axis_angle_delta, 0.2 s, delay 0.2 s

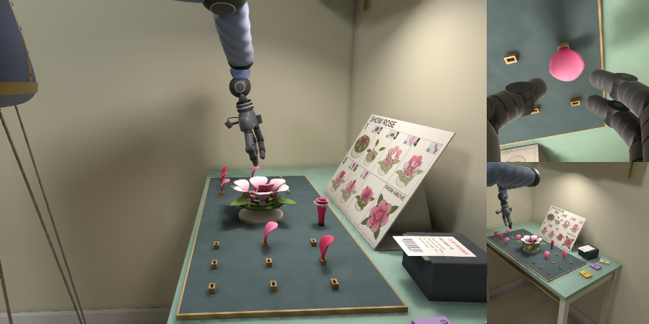R 833 211 904, 22 -3 -98, 49 87 8, 45, tips 0 -35 177, 15 33 178, -15 33 178. Base. Camera 435 -926 1174, 28 93 -23, 96 -29 -2

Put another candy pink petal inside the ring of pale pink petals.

position: 0.0 0.1 -0.3; rotation: 0.05 0.42 -0.91 0.1; gripper: 4.7; thumb: 0.0 -0.1 -0.1; index: 0.0 0.2 0.0; middle: 0.0 0.2 0.0
base: 0.0 0.0 0.0
